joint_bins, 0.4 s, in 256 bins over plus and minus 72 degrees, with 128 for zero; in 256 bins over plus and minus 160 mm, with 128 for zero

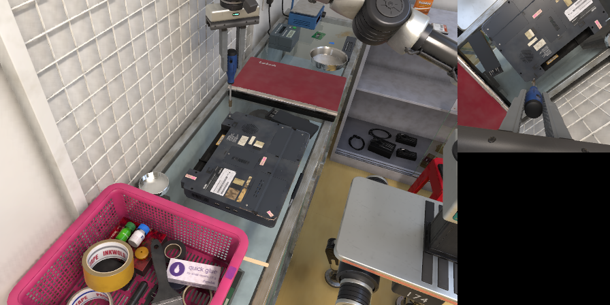R joints 9 69 61 22 -56 101 57, 700 3 216, -1 -1 -100, 73 69 -1, 31. Torso joints 313. Camera 364 818 724, 27 -67 -69, -91 -41 3

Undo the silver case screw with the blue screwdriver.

130 128 133 131 124 128 212 1 129
